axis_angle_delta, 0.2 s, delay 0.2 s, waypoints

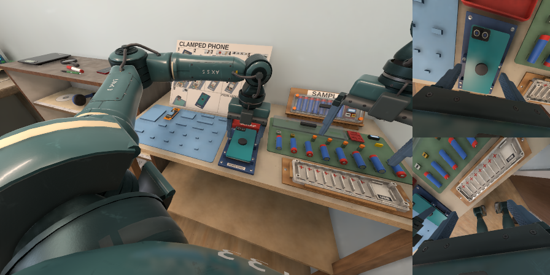R 479 38 175, 0 0 -100, 0 -100 0, 110. L 445 280 62, 0 1 -100, 47 -88 0, 84. Base. Head 48 40. Camera 86 63 394, 51 57 -64, 74 -67 0

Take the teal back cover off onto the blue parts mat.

right position: 0.0 0.0 0.0
left position: 0.0 0.0 -0.4; rotation: -0.93 0.31 -0.19 0.9
base: 0.0 0.0 0.0
